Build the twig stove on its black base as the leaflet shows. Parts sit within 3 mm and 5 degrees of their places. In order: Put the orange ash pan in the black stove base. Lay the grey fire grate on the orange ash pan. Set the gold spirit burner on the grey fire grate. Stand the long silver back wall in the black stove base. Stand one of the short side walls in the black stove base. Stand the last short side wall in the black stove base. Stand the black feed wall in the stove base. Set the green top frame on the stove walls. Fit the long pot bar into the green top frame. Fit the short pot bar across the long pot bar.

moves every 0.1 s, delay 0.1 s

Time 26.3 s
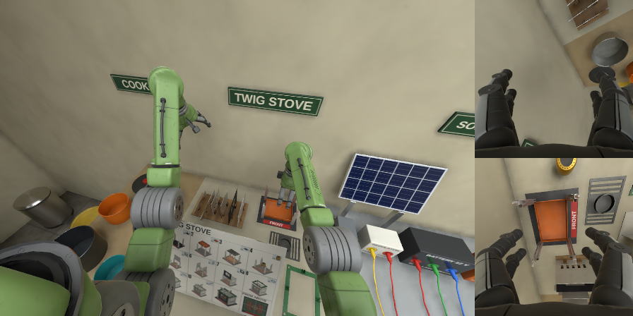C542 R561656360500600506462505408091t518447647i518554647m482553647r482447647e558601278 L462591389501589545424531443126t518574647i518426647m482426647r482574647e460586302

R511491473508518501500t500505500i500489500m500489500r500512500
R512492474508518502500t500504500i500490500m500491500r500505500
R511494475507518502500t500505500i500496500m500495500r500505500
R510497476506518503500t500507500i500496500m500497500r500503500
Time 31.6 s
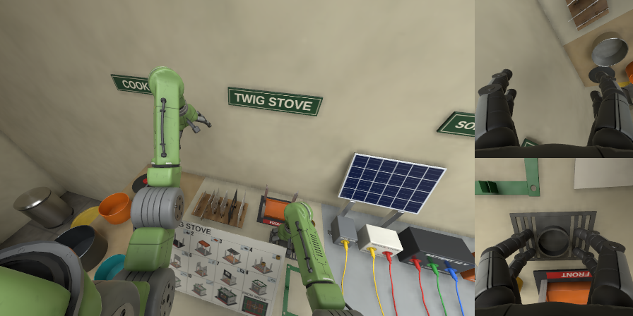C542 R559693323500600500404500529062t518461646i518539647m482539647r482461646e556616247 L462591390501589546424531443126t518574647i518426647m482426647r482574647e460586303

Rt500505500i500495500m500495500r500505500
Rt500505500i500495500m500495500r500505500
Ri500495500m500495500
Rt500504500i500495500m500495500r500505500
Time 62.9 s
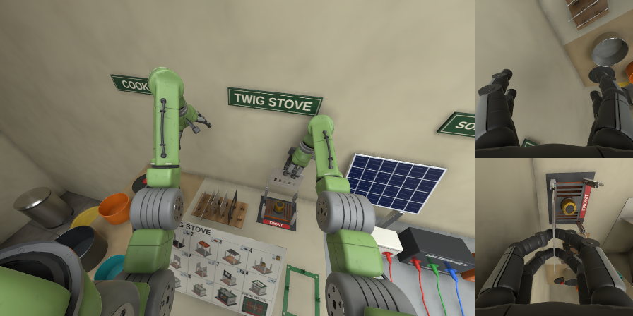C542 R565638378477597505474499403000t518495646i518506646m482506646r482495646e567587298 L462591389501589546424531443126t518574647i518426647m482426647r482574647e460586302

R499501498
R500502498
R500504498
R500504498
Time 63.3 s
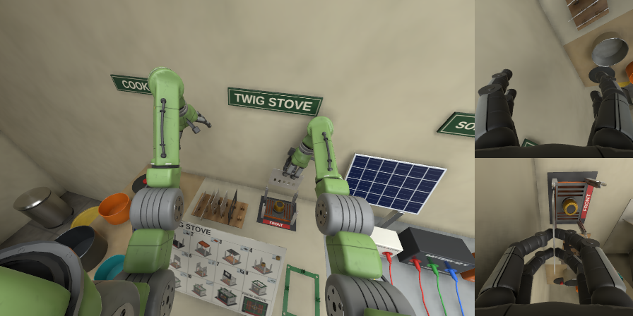C542 R564640378477597507475501403000t518495646i518506646m482506646r482495646e567589297 L462591389501589546424531443126t518574647i518426647m482426647r482574647e460586302

R500505498
R500504498
R500504498
R500504498
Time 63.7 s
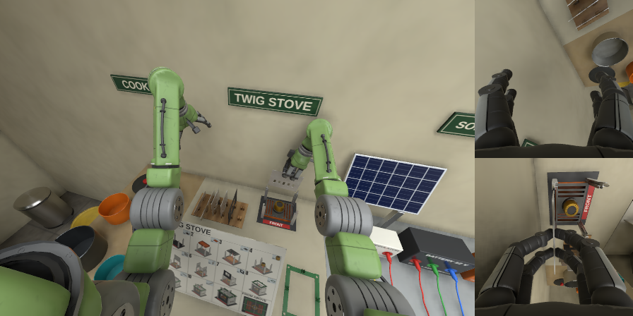C542 R564642378477597507475501403000t518495646i518506646m482506646r482495646e567590297 L462591389501589546424531443126t518574647i518426647m482426647r482574647e460586302

R500504498
R500503498
R500502498500500499500
R501501498
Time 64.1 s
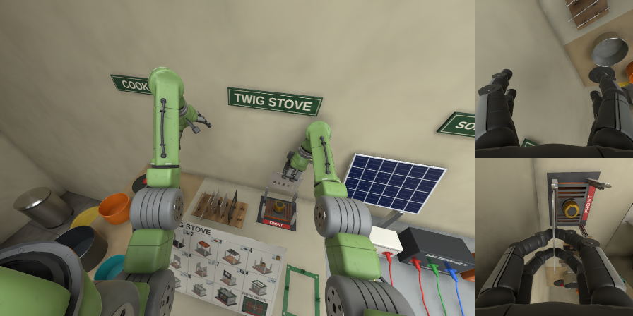C542 R564644378477597507475501403000t518495646i518506646m482506646r482495646e567591297 L462591389501589546424531443126t518574647i518426647m482426647r482574647e460586302

R501500498500500499500
R501500498500500498500
R499500499499500498500
R497501499499500497500
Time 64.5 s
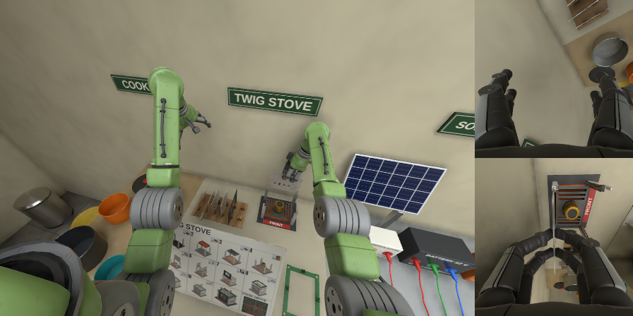C542 R565645378479598506475501403000t518495646i518506646m482506646r482495646e566591297 L462591389501589546424531443126t518574647i518426647m482426647r482574647e460586302

R497502499499500497500
R497502498500500497500
R497502498500500497500
R497503499500500497500
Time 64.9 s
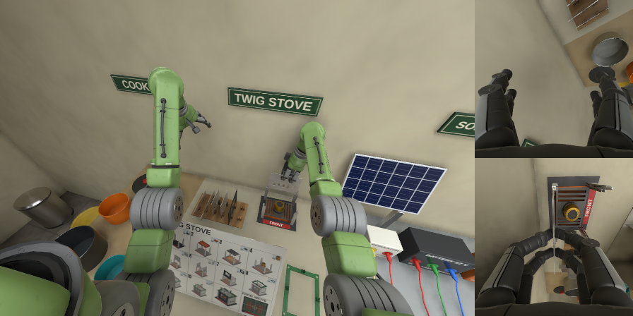C542 R563646378484599505475501403000t518495646i518506646m482506646r482495646e564592298 L462591389501589546424531443126t518574647i518426647m482426647r482574647e460586302

R498504499
R499504499
R499504498
R499504498
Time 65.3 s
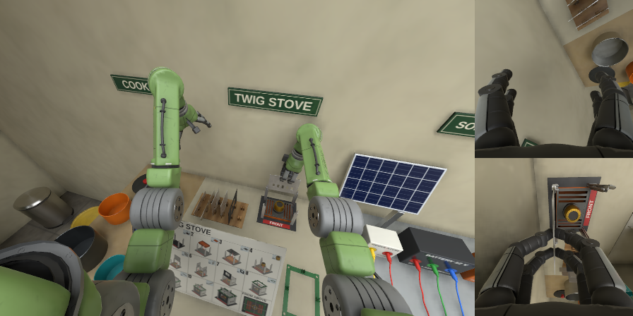C542 R563649379485599505475501403000t518495646i518506646m482506646r482495646e564593298 L462591389501589546424531443126t518574647i518426647m482426647r482574647e460586302

hold
hold
hold
hold
R500508498
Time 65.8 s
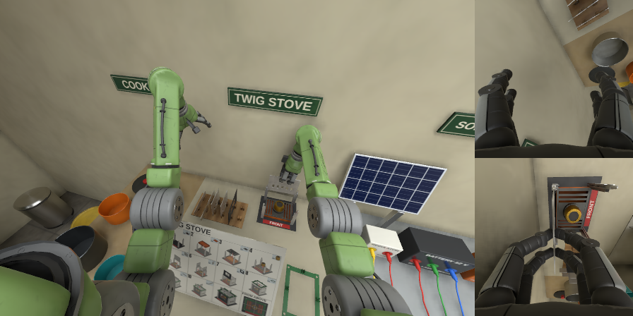C542 R563650379485599505475501403000t518495646i518506646m482506646r482495646e563593298 L462591389501589546424531443126t518574647i518426647m482426647r482574647e460586302

R500518498
R500524498
R500524498
R500525498
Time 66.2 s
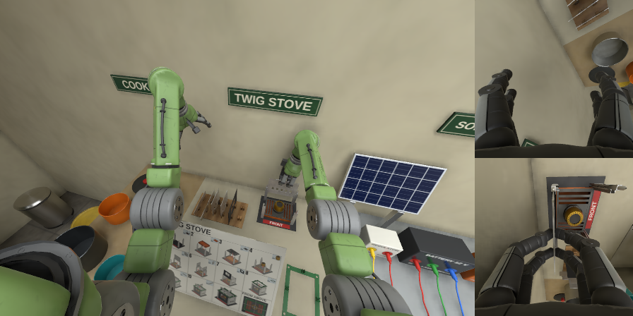C542 R563656379485599504475501403000t518495646i518506646m482506646r482495646e564596298 L462591389501589546424531443126t518574647i518426647m482426647r482574647e460586302

R500524498t500524485i500464474r500535475
R500522498
R500519498
R499515498
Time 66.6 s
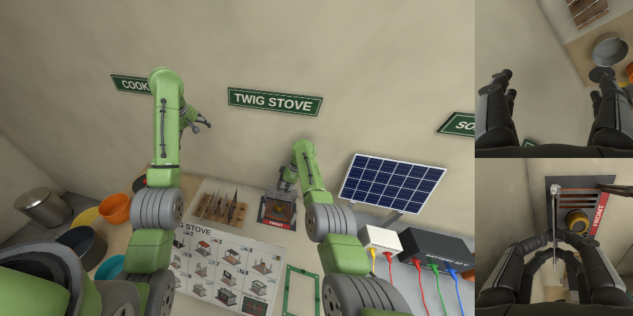C542 R563667378485599504475501403000t518495646i518506646m482506646r482495646e564600298 L462591389501589546424531443126t518574647i518426647m482426647r482574647e460586302

R499510498
R500505498500500500500
hold
hold
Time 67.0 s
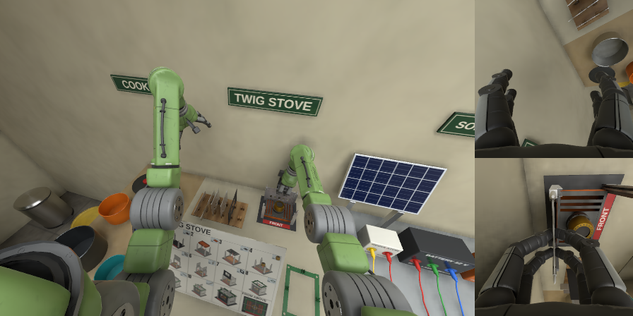C542 R562672379485599504475501403000t518495646i518506646m482506646r482495646e563601299 L462591389501589546424531443126t518574647i518426647m482426647r482574647e460586302

hold
Rt500519489i500472482m500472483r500528483
Rt500507497i500489495m500490495r500510495
Rt500499500i500501500m500501500r500499500
Rt500499500m500501500r500499500
Rt500498500i500501500m500501500r500499500
Rt500498500i500501500m500501500r500499500
Rt500495500i500505500m500505500r500494500
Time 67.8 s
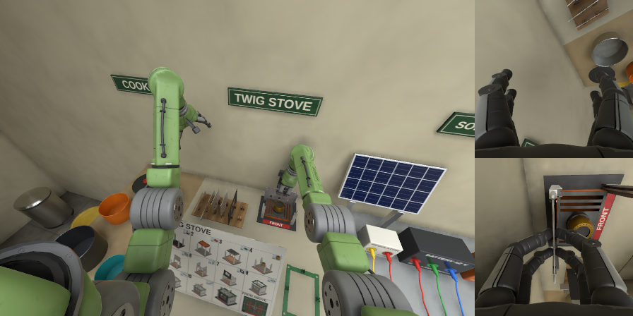C542 R563672379485599504475501403000t518492646i518509646m482508646r482492647e564601299 L462591389501589546424531443126t518574647i518426647m482426647r482574647e460586302

Rt500492500i500509500m500508500r500491500
Ri500507500m500507500
R500499498t500496500i500504500m500504500r500496500
hold
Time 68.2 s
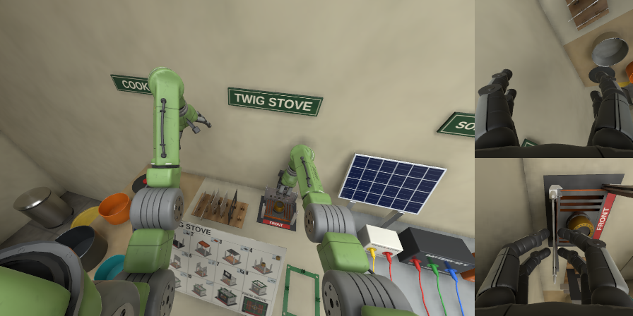C542 R563672378485599504475500403014t518485647i518515646m482515646r482485647e564601299 L462591389501589546424531443126t518574647i518426647m482426647r482574647e460586302

hold
hold
hold
R500485498 L490496502500498500500
R499470498500501500500 L478492507500495500500
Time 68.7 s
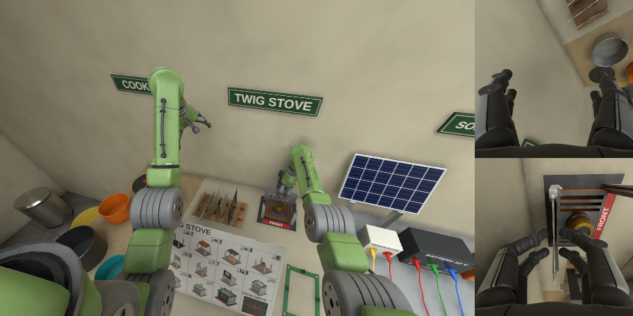C542 R563672379485599504475500403016t518484647i518516646m482516646r482484647e564601299 L462591389501589546424531443126t518574647i518426647m482426647r482574647e460586302

R495458495502504500500e497497492 L467488511501493500500
R489455490504508500500 L460486513502492500500
R482456486506512501500 L458485514502491500500
R476459483507516502500 L460486513502491500500
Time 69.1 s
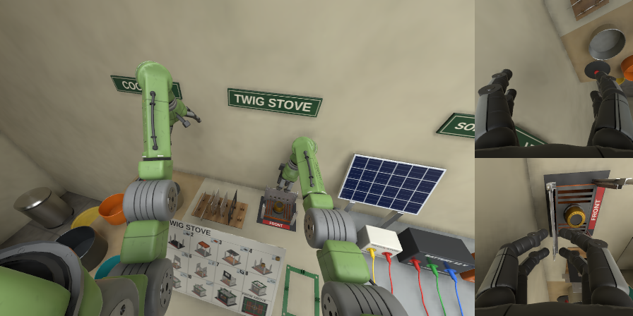C542 R560658377486599509469504405016t518484646i518516646m482516646r482484647e562602294 L450588394498589546429531436126t518574647i518426647m482426647r482574647e455582306

R474463483507517502500 L467488510501493500500
R473467484507518503500 L477491507501495500500
R471471485506518504500 L488495503
R469474486506518505500 L497498500
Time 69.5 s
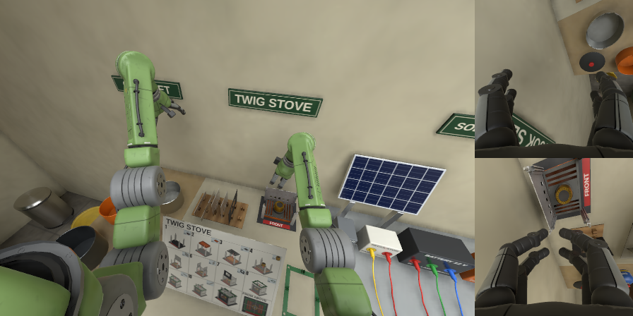C542 R550642372487597523448513416016t518484646i518516646m482516646r482484647e557605283 L436583400494588546436532430126t518574647i518426647m482426647r482574647e449576311

R467476487505518506500
R465480488504518506500
R461484490503518507500
R458488493502518507500
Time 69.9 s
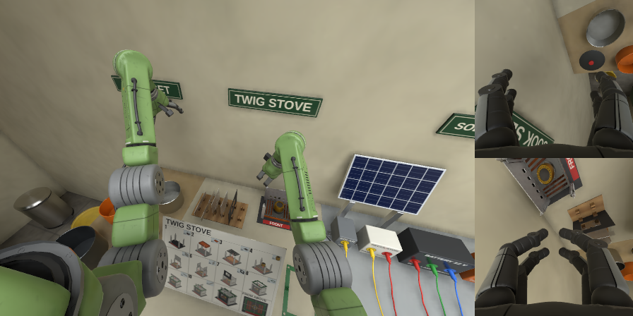C542 R536633367488593534427514434016t518484646i518516646m482516646r482484647e551606276 L435583400493588547437532430126t518574647i518426647m482426647r482574647e449576311

R457494495501518507500
R456499497500518507500
R456505498498518507500
R456509500497518507500
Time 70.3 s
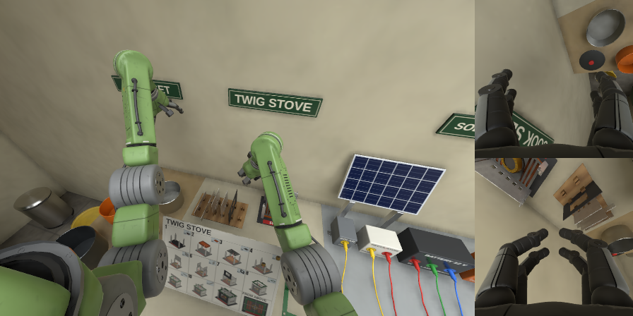C542 R518630366489591539411508456016t518484646i518516646m482516646r482484647e544605274 L435583400493588547437532430126t518574647i518426647m482426647r482574647e449576311

R458513501497519506500
R460516502497519504500
R463520502497519503500
R466522502497519502500
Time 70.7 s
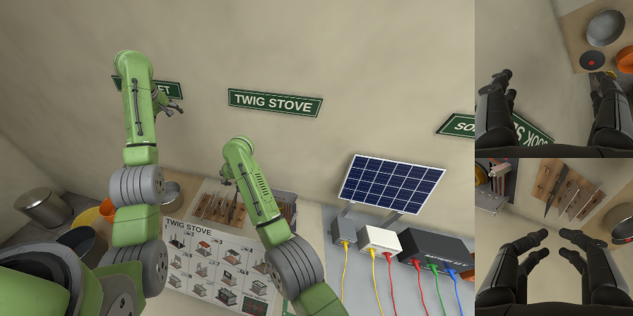C542 R498636367493593537401499485016t518484646i518516646m482516646r482484647e532601278 L435583400493588547437532430126t518574647i518426647m482426647r482574647e449576311

R470525503497519501500
R472528503497519500500
R474533503497518499500
R477536503498517499500
